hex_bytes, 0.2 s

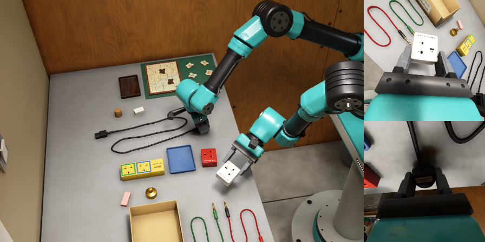R 15 1349 1246, 22 97 7, -26 -1 96, 46. L 115 1270 980, -65 51 -56, -73 -24 64, 54. Camera 1386, -3 73 68, 100 5 0

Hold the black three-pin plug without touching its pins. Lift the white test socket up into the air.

8008018008008008009DA871802820A4871343C871
